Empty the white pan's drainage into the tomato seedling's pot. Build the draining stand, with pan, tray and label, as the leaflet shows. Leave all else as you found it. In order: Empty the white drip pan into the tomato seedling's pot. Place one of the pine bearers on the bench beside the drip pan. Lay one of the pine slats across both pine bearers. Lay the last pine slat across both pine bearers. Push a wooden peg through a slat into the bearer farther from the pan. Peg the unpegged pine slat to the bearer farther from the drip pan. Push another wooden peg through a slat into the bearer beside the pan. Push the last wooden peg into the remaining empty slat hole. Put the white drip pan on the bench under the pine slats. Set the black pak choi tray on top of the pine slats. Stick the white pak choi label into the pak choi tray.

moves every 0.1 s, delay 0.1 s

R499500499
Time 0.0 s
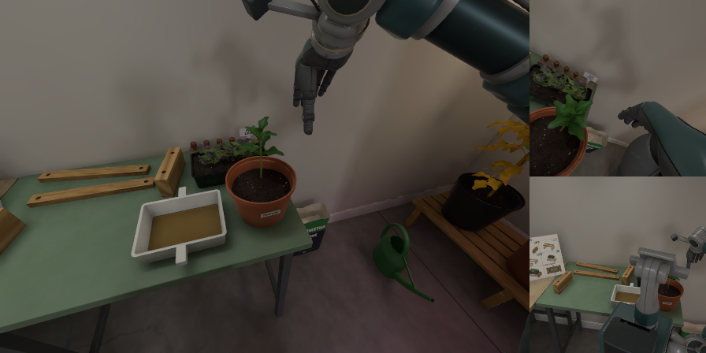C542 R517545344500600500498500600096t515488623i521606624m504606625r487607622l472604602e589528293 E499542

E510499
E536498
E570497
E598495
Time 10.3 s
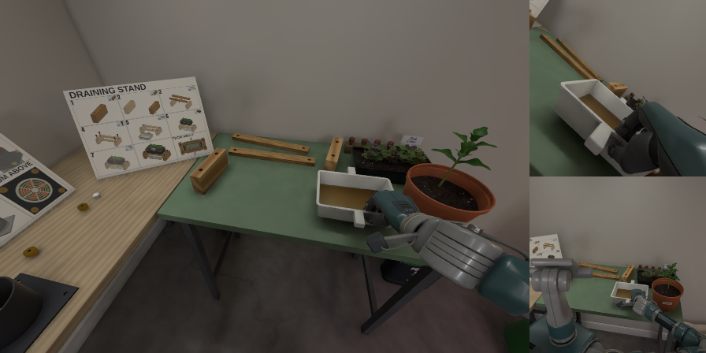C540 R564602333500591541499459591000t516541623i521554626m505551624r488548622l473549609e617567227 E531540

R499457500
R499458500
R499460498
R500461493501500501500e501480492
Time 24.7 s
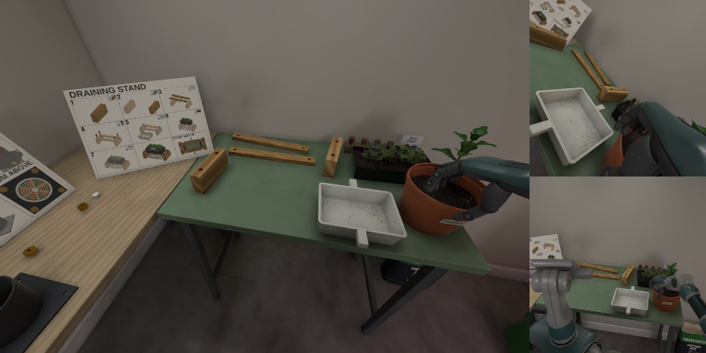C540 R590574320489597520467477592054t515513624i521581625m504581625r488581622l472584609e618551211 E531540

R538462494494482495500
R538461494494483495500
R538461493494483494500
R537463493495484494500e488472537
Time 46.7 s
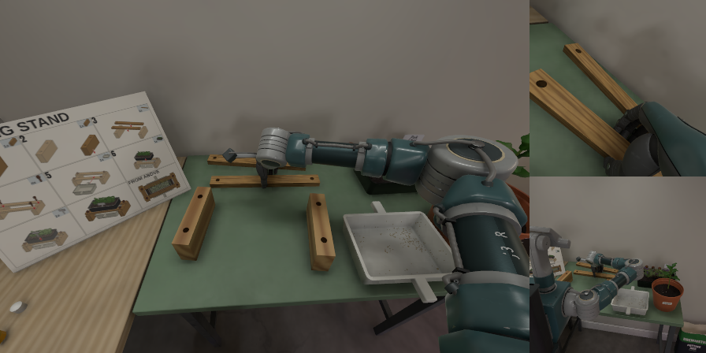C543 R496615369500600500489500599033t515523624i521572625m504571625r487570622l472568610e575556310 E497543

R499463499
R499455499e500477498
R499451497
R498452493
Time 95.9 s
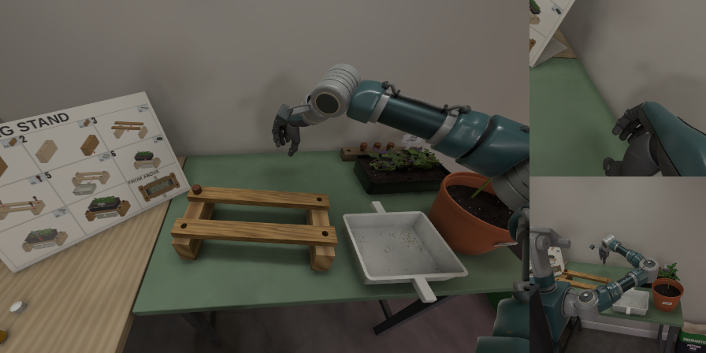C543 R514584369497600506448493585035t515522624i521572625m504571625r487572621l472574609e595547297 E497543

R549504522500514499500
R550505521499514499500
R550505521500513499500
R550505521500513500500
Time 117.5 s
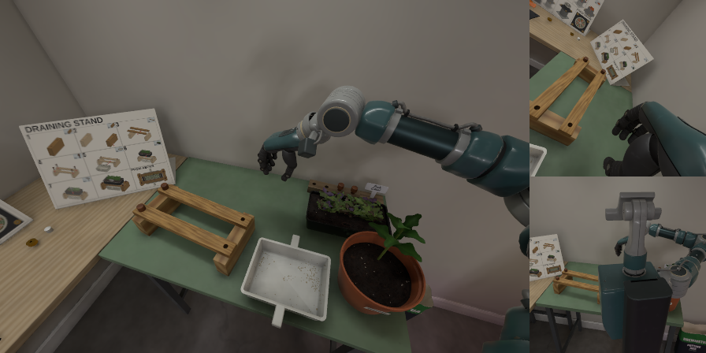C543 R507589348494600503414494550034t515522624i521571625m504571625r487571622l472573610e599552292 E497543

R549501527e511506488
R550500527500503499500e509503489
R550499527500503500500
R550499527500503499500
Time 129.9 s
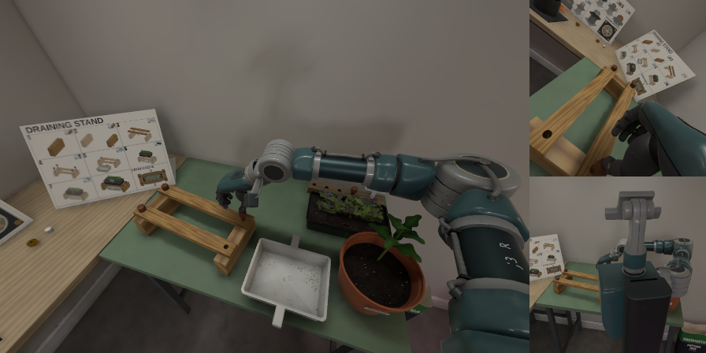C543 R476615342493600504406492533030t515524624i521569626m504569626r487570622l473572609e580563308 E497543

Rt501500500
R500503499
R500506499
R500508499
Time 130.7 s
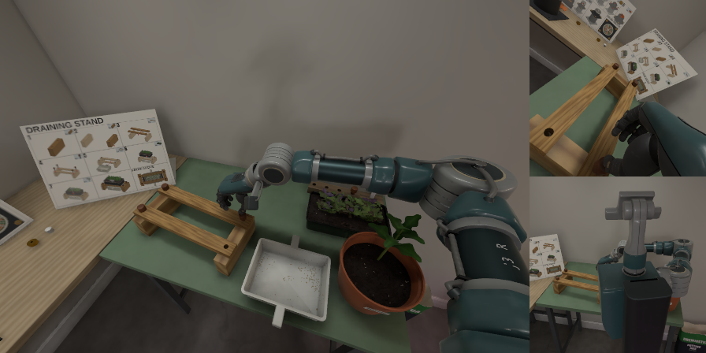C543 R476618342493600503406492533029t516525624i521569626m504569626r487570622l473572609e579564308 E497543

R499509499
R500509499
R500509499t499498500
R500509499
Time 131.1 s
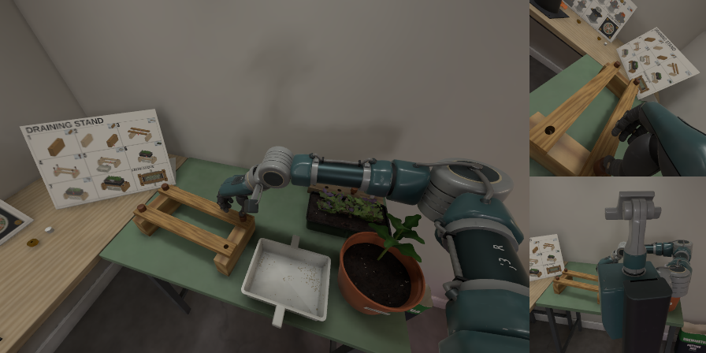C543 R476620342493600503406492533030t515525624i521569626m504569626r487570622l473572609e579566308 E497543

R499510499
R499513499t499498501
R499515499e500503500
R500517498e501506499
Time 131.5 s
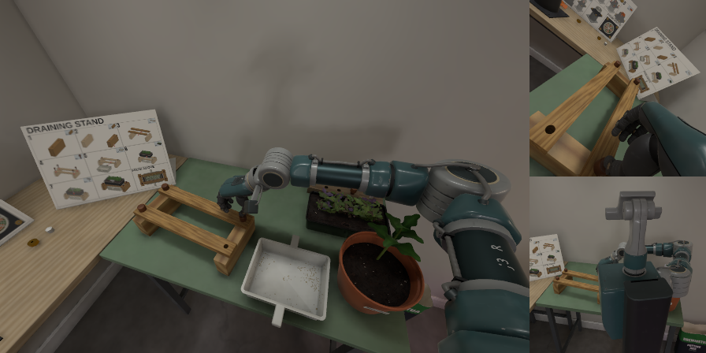C543 R475621342493600504406492533030t515524623i521569626m504569626r487570622l473572609e579566309 E497543

R500520499e500509499
R500522499t499498502
R500524499
R499501501
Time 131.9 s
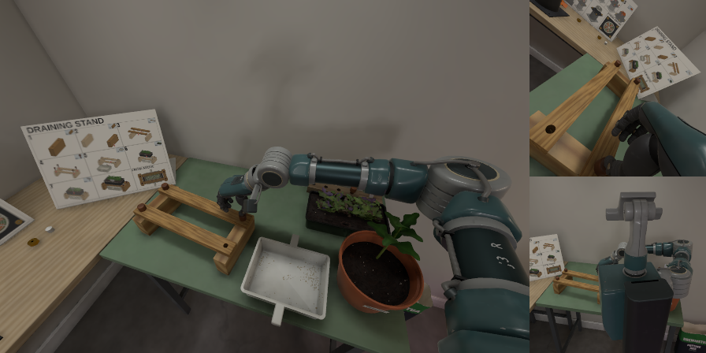C543 R475620343494600504406493533030t515525623i521569626m504569626r487570622l473572609e578565310 E497543

R499501501
hold
Rt501501500
hold
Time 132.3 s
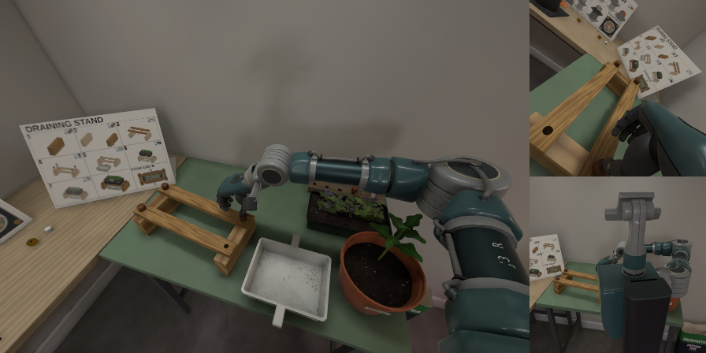C543 R475620342494600503406493533032t514522625i521569626m504569626r487570622l473572609e578564308 E497543

hold
R499493497t501498500i500502500m500502500r500502500l500502500
R499481497
R499464498t501498499l500502500
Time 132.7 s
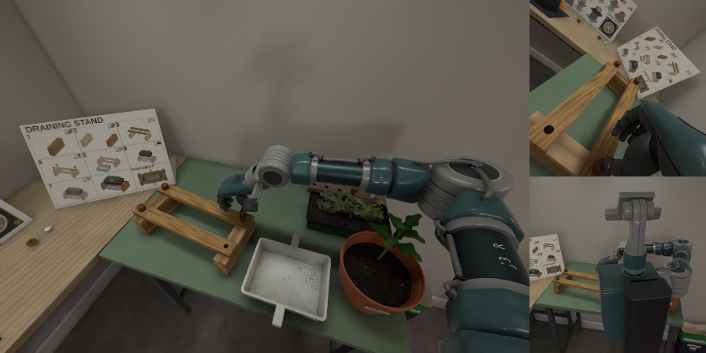C543 R476619342494600503406493533031t515524625i521570626m504570626r487571622l473572609e579564308 E497543

R499453499t500500499
R499445499
R499443499e498472500
R499442499e498469499
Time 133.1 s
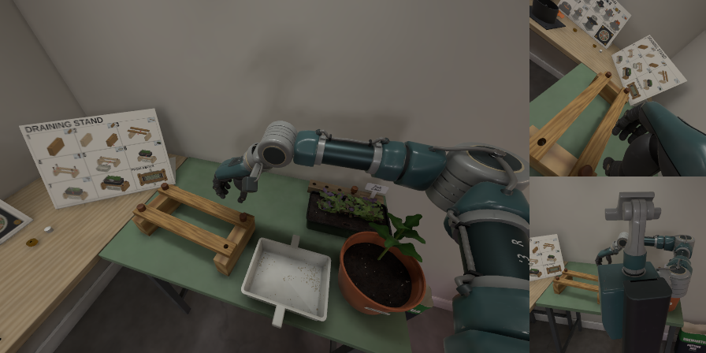C543 R476602342493600504406492533034t515522624i521571626m504571626r487572622l473574609e580557308 E497543

R498441500e496471499
R498441500e495474499
R499442499e493475499
R499442499e493474498
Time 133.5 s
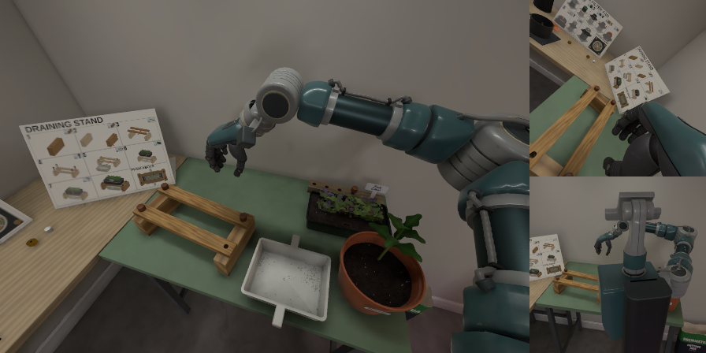C543 R476578342493600504406492533034t515522624i521571626m504571626r487572622l473574609e578545307 E497543

R499442499
R499442499
R498446499
R499456499
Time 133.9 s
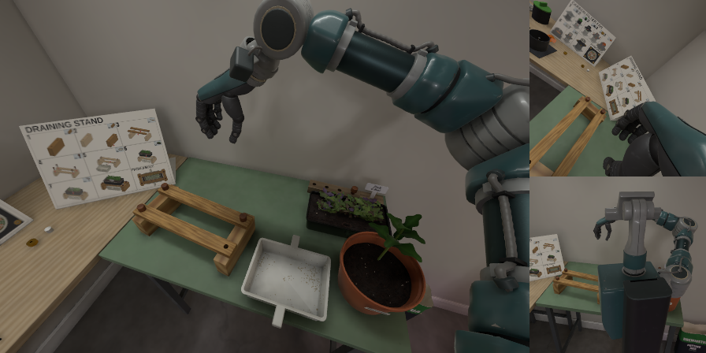C543 R476554342493600504406492533034t515522624i521571626m504571626r487572622l473574609e575534307 E497543

R499469499e492484497
R499484499
hold
hold
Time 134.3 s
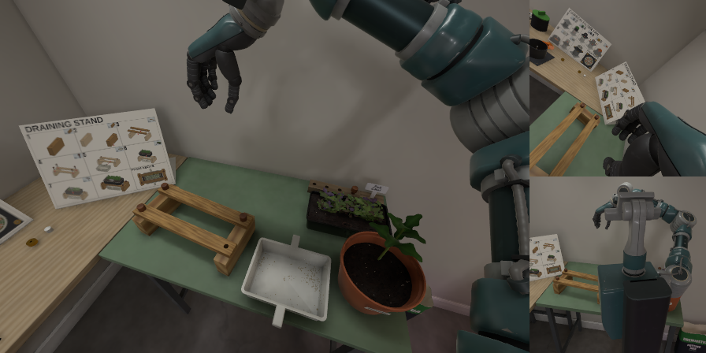C543 R476540341493600504406492533034t515522624i521571626m504571626r487572622l473574609e571527306 E497543

hold
R499502499
R499507499e500508501
R499514499e500515501
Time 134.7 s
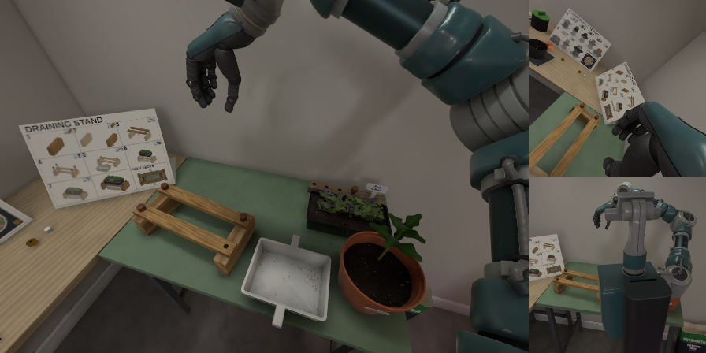C543 R476540342493600504406492533034t515522624i521571626m504571626r487572622l473574609e571527306 E497543

R499521499e500521501
R499526499e501524501
R499525498e501524501
R499522498e500523501
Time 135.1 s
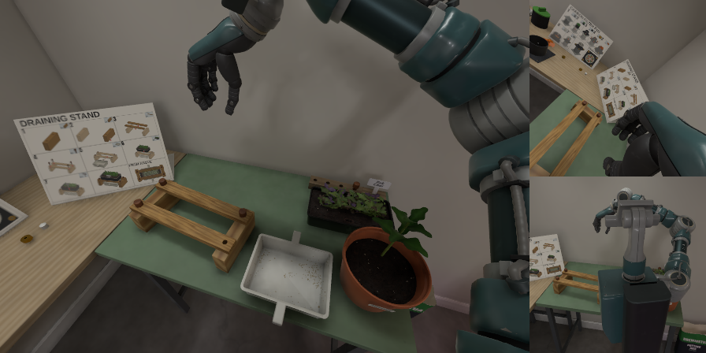C543 R476542342493600504406492533034t515522624i521571626m504571626r487572622l473574609e572528306 E497543

R498520498e500522500
R498521499e499522500
R499522499e499523500
R499522499e500524501
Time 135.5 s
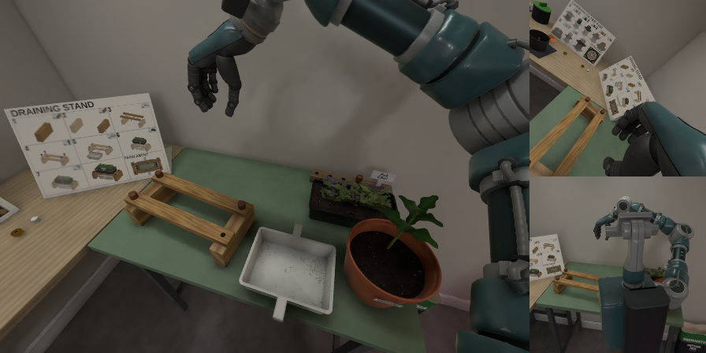C543 R476542342493600504406492533034t515522624i521571626m504571626r487572622l473574609e572528306 E497543

R499521498e500523501
R499519498e500521500
R499521498e500522500
R499520499e499522500
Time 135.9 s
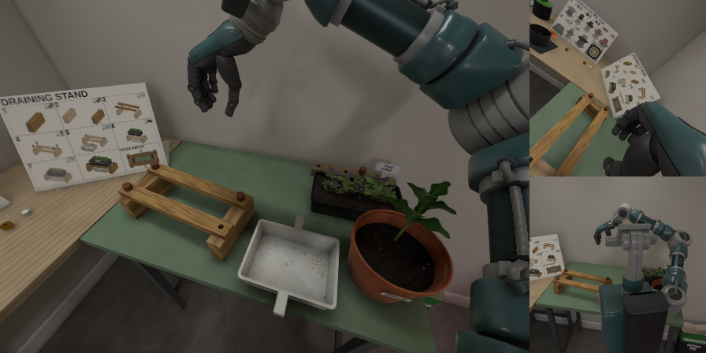C543 R476542341493600504406492533034t515522624i521571626m504571626r487572622l473574609e572528306 E497543

R499515499e498520500
R499507499
hold
hold
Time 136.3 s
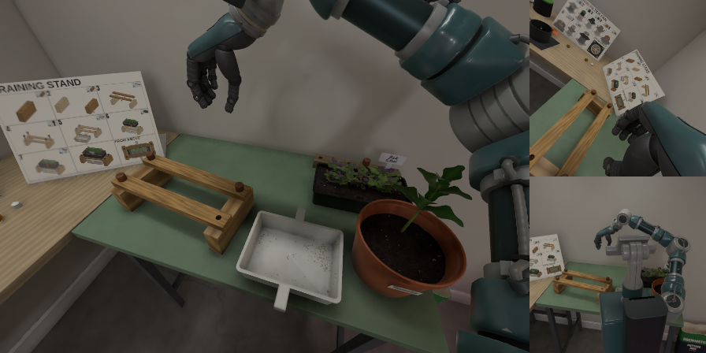C543 R476540342493600503406492533034t515522624i521571626m504571626r487572622l473574609e571527306 E497543

hold
hold
R507504502500503500500
R517509505500505500500
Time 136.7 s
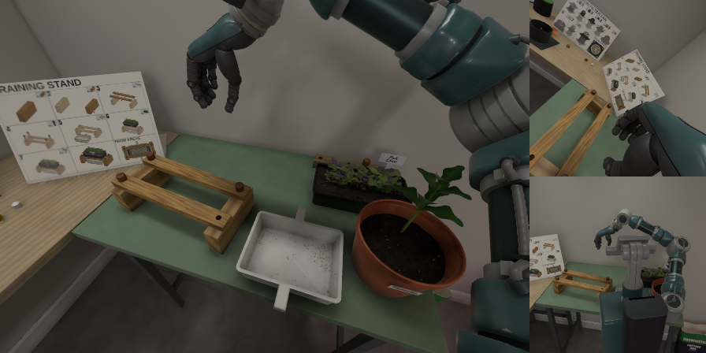C543 R476541342493600504406492533034t515522624i521571626m504571626r487572622l473574609e571527306 E497543

R531516510500509500500
R541520513499511500500
R546523516499513499500e534514484
R547523516500513499500e533513482
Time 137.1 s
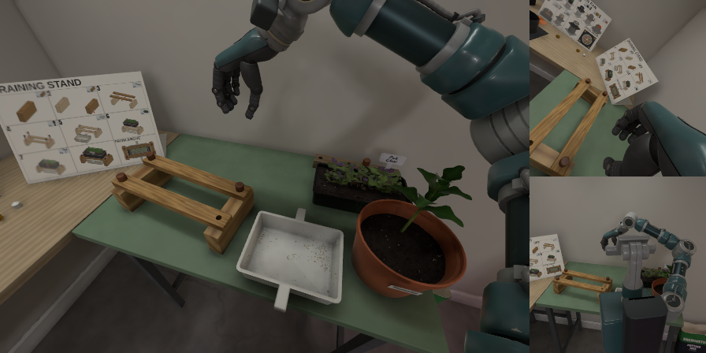C543 R487546346493600504410492543034t515522624i521571626m504571626r487572622l473574609e581532303 E497543

R547523515500514499500e532514481
R548524515500514499500e530517481
R547524516500513500500e527516481
R547524516500513500500e524515481
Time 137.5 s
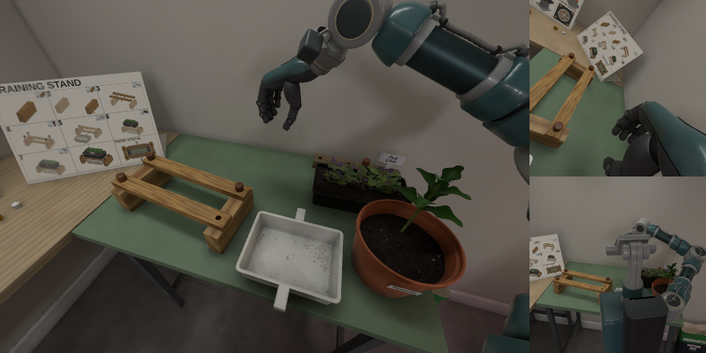C543 R507556353495600505420493560034t515522624i521571626m504571626r487572622l473574609e593537295 E497543

R547523516500513499500e522514481
R548524516500514499500e519513482
R547523516500514499500
R548524516499513500500
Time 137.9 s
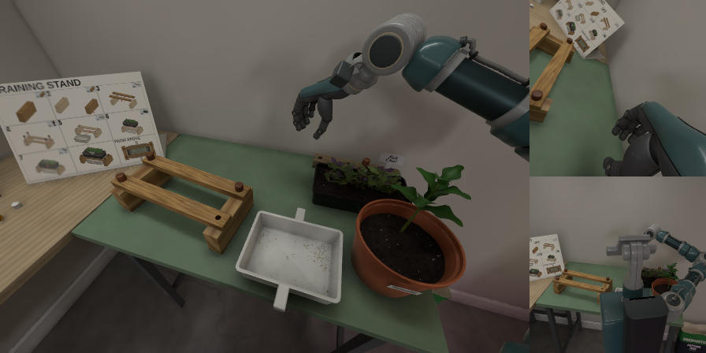C543 R526566360496600505433493574034t515522624i521571626m504571626r487572622l473574609e603543287 E497543

R548523516500513500500
R548523516500514499500
R547523515500514499500
R547523516500513499500e508507489
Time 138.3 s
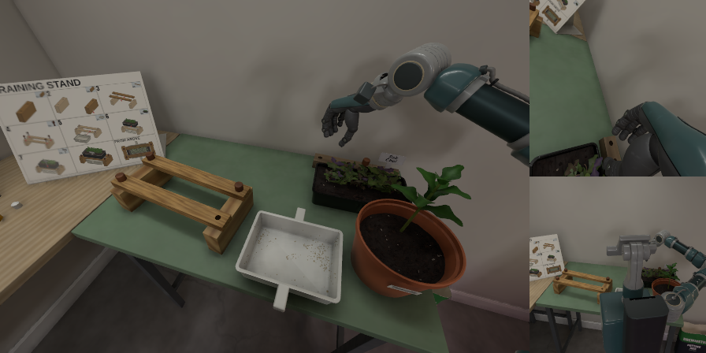C543 R546575367497600505448494585034t515522624i521571626m504571626r487572622l473574609e608548281 E497543

R547523516500513500500e507506490
R547523515500513500500e505505493
R545526514500513499500e504509495
R540527513500512499500e502509498
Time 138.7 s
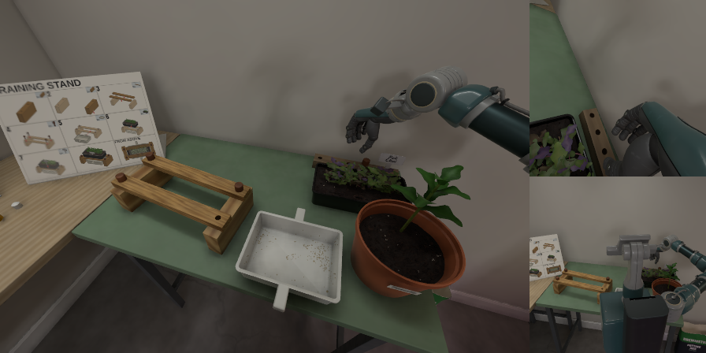C543 R566586374497600505465495594034t515522624i521571626m504571626r487572622l473574609e611551277 E497543

R526526508500508499500
R511523503
R501513500
hold
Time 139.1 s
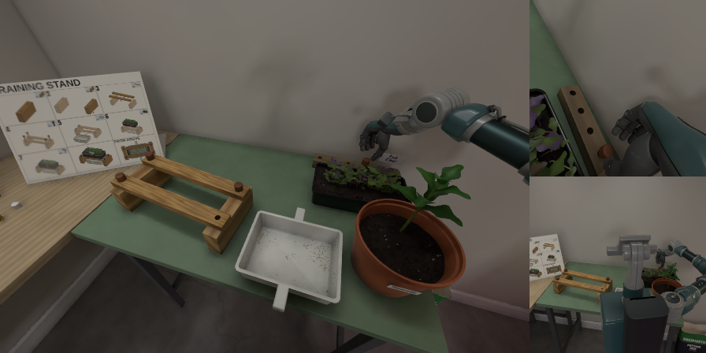C543 R578596379499600505477495597034t515522624i521571626m504571626r487572622l473574609e612554276 E497543

hold
hold
R499499499
hold
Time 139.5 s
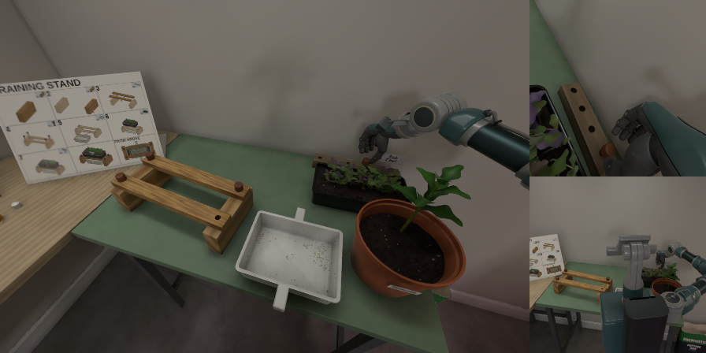C543 R578597379499600505476495597034t515522624i521571626m504571626r487572622l473574609e612555276 E497543

hold
R499498499
hold
hold
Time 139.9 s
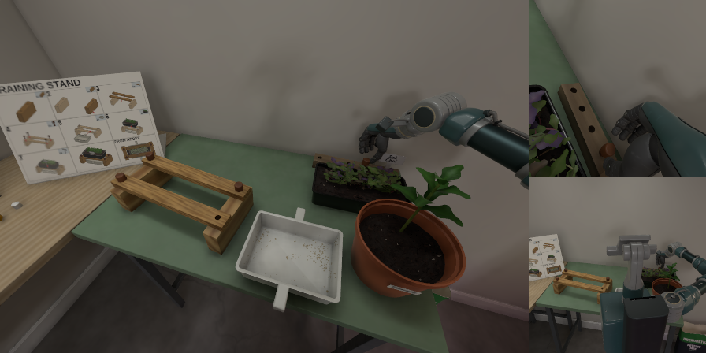C543 R578597379499600505476495597034t515522624i521571626m504571626r487572622l473574609e612555276 E497543

hold
R500505501500501500500
R501511503
R501515503500501500500
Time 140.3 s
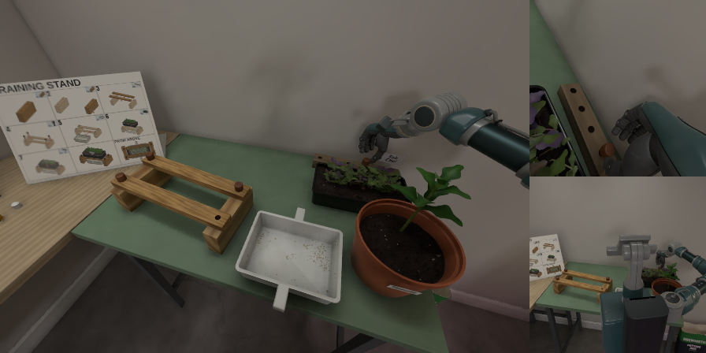C543 R578598379499600505477495597034t515522624i521571626m504571626r487572622l473574609e612555276 E497543

R500514501
R499509499
hold
hold
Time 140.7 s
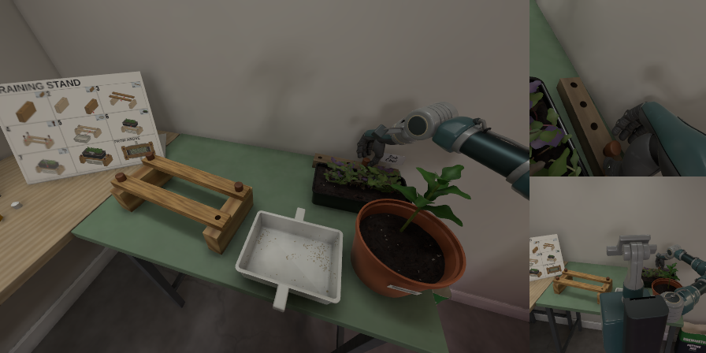C543 R578603380499600505478495597034t515522624i521571626m504571626r487572622l473574609e612557277 E497543

Rt500502500i500496500m500497500r500497500l500497500
Rt500508500i500491500m500491500r500491500l500492500
Rt500511500i500488500m500488500r500488500l500488500
Rt500510500i500494499m500494499r500494500l500493500
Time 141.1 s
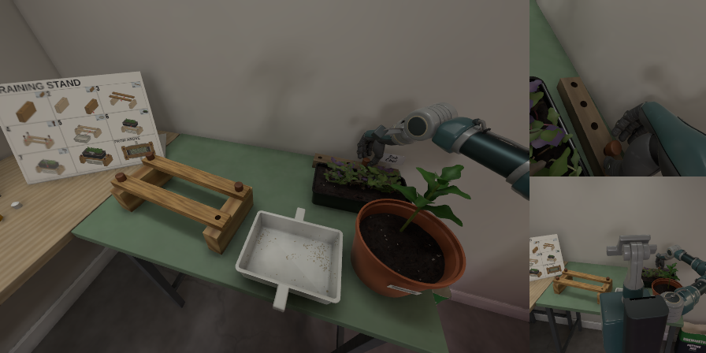C543 R578603380499600505478495597028t515525624i521567626m504568626r487569622l473570609e612557276 E497543

Rt500503500i500495499m500495499r500495500l500495500
Rt500503499m500498499r500494500l500494500
Rt501512496i500492498m500496499
Rt502522492i499488496m500495498
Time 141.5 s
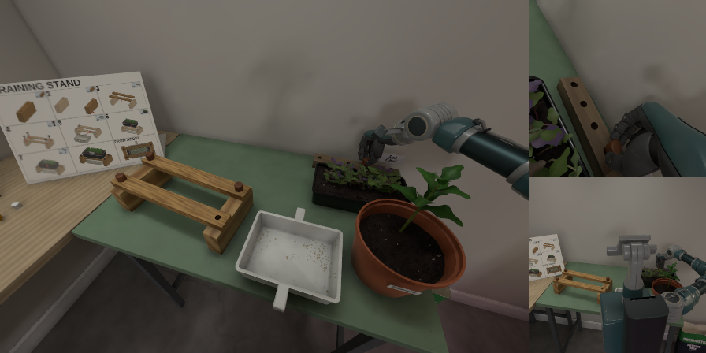C543 R579603380499600505478495597016t515530625i521561625m504561625r487559622l473561609e612557277 E497543

Rt502522491m500494497
Rt502522492i499486495m501492497r500498500l500498500
Rm501491497
Ri499485495
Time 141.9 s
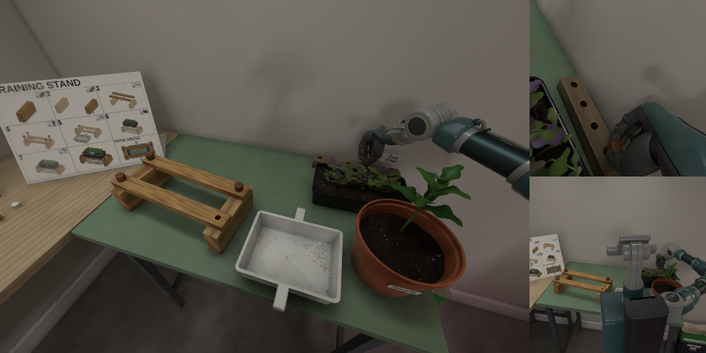C543 R579603380499600505478495597013t515533623i521561626m504561625r487555622l473557609e612557276 E497543

hold
R499498499
R499489499
R499478499
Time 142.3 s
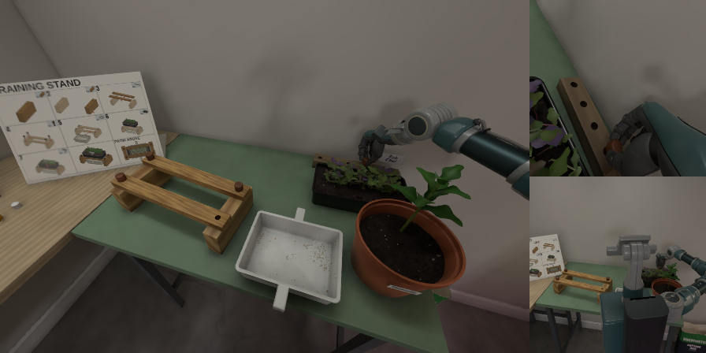C543 R579603380499600505478495597013t515533624i521560626m504561626r487554622l473556609e612557276 E497543

R499464499t502520492i499487495
R499456499
R499451499t502519493m500492496e496484505
R497452498e496484504
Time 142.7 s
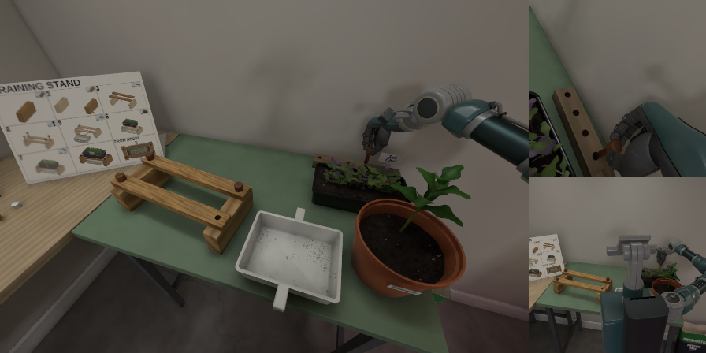C543 R579591380499600505478495597013t515532624i520560626m504560626r487554622l473556609e611554277 E497543

R487456493500501500500t502521492i500486495e496485504
R474464486500502500500e498489501
R461478478500503500500e500492498
R453490473500504500500e501494497
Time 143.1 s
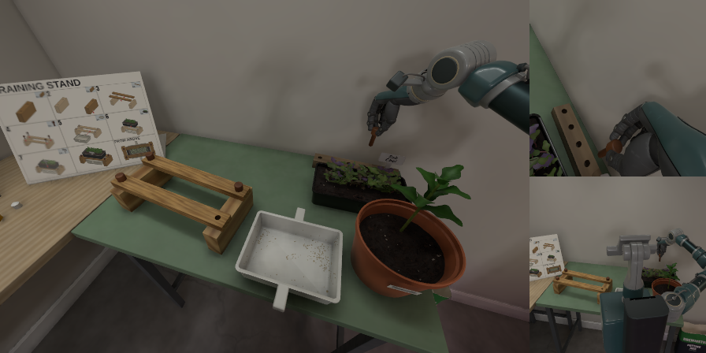C543 R574573377499600505479495598013t516532623i521560626m503560625r487554622l473556609e610547278 E497543

R449499471500504500500
R448499471500504500500
R448499471500504501500
R448499471500504501500
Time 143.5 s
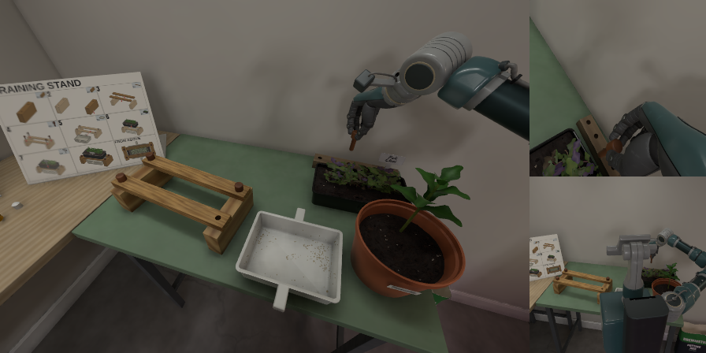C543 R555572366499600505485495599012t516533623i522560626m503560625r487554622l473556609e610545278 E497543

R447499471500504500500e488489514
R447499471500504500500e484485517
R447499471500504500500
R448500470499504501500
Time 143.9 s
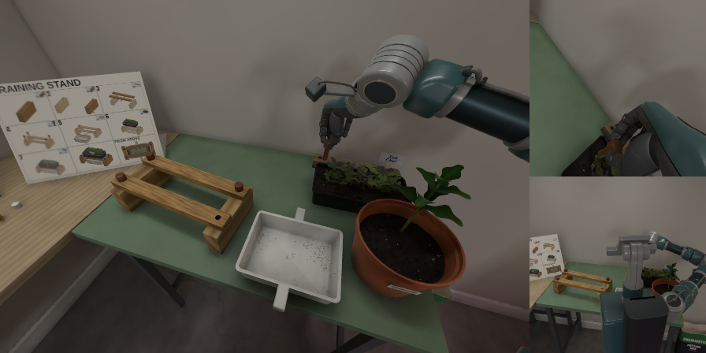C543 R534571355500600506491494599012t516533623i522560626m503560625r487554622l473556609e605541284 E497543

R448499471499504501500
R448499471500504500500t501520493
R448499470500504500500e463482526
R448499470500504500500e459481525
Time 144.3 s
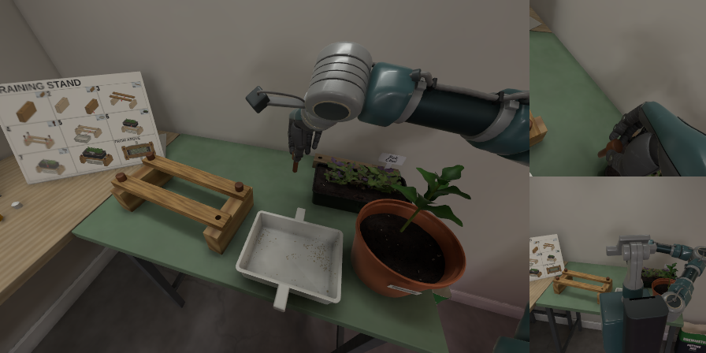C543 R513571343500600505497495600012t516533623i522560626m503560625r487554622l473556609e594535294 E497543

R448499470499504500500e455480523
R447499471500504500500e450481522
R448500470500504500500e447482519
R448501471500503501500e445486516
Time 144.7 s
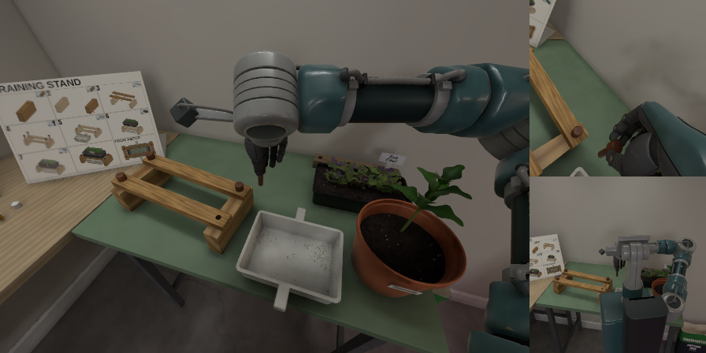C543 R493571331500600505502495600012t515533623i522559625m503560625r487554622l473556609e575527304 E497543

R452506472499503501500e446491513
R458512476499503500500e450496510
R473519484
R487521492500501500500
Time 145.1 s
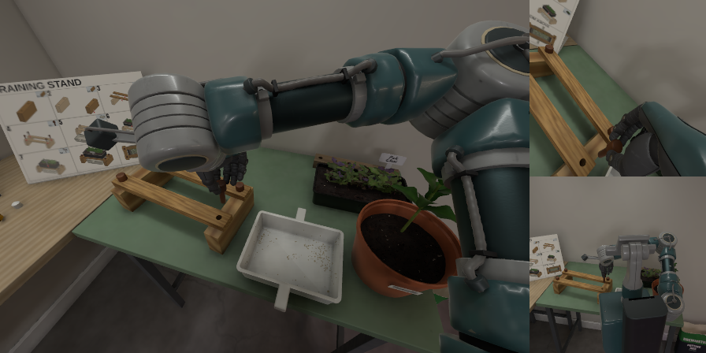C543 R474574320500600505507495600012t515533623i522559625m503560625r487554622l473556609e553522309 E497543

R497514497
hold
R500501499
hold
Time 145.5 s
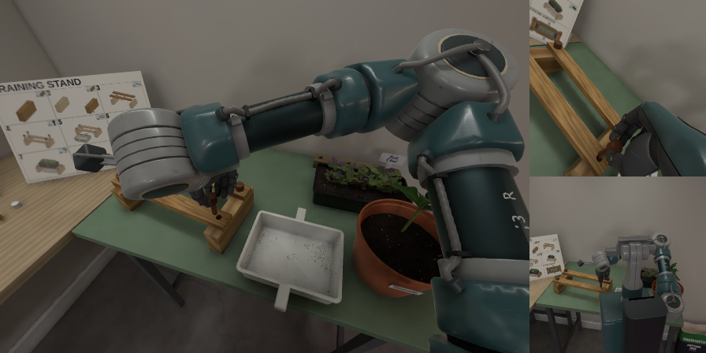C543 R471579318500600505508495600012t515533623i522559625m503560625r487554622l473556609e548524311 E497543

hold
R500501498501500499500
R501502496
R502503495502500498500
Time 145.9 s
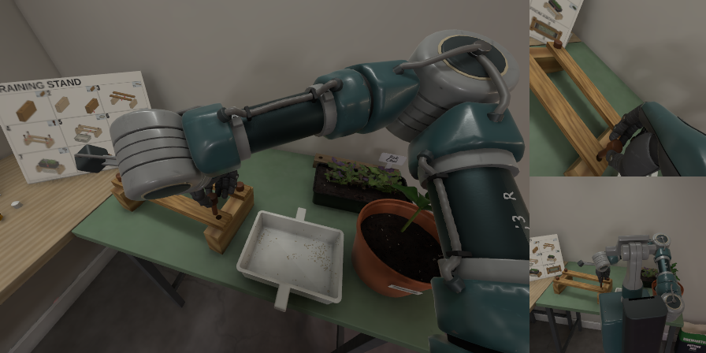C543 R471580318501600505508495600012t515533623i522559625m503560625r487554622l473556609e548524311 E497543

R502503496502500498500
R501504497501500498500
R500505498
R499506498
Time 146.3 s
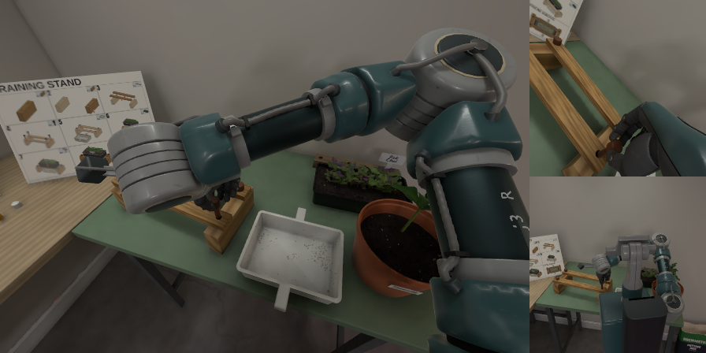C543 R472581317503600507508492599012t515533623i522559625m503560625r487554622l473556609e547524311 E497543

R499506498
R499505497
R499507497t501520493m501491496
R498509497
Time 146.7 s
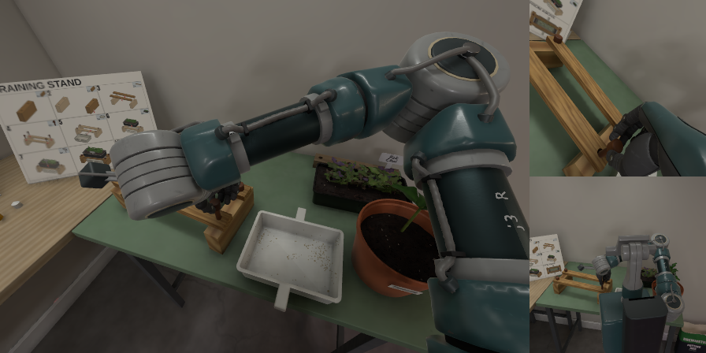C543 R472583317503600508508492599012t515533623i522559625m503561625r487554622l473556609e547525312 E497543

R499511498
R499513498
R500510499t500516495m502486495r500498500l500499500
R499506498t502512495m500497500r501502499l500505500
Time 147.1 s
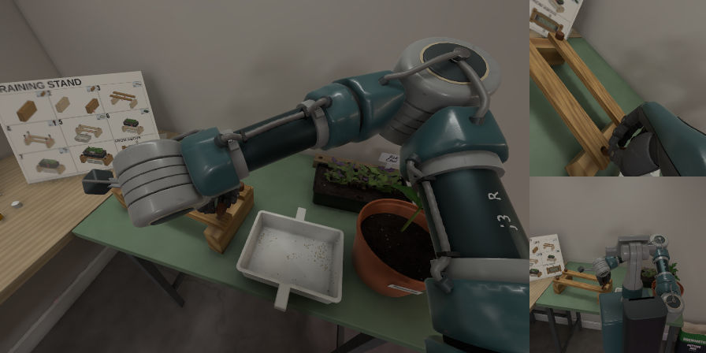C543 R472586317503600507508493599000t515542621i521551623m504555623r487554622l473556609e546526312 E497543

R499504498t502509497i499496499m500501502
R499503499t500492503i500506502m499507503r500505500
hold
hold
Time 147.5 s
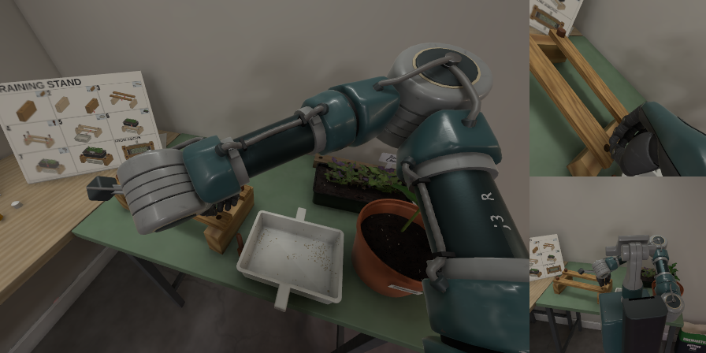C543 R472588316503600507508492599000t515543622i520554624m504554624r488556621l473560609e546528313 E497543

Rr500501500
R499500499t500499501
R499502499
R499504499
